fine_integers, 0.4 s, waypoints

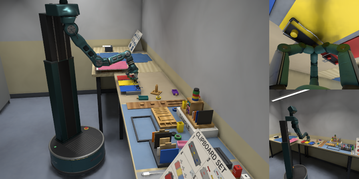R 385 423 849, -1 30 -95, -89 43 15, 3, tips 0 -10 136, 9 5 137, -9 5 137. Base. Camera 1489 -1101 1569, -54 74 -40, 81 59 1
38494,42325,84923,-15503,25340,3951,321,0,-987,13625,865,499,13666,-855,493,13651,0,0,0

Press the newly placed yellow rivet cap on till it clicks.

38231,42107,82994,-15511,25333,3948,39,0,62,12982,-448,-266,12679,472,-280,12621,-1,0,2
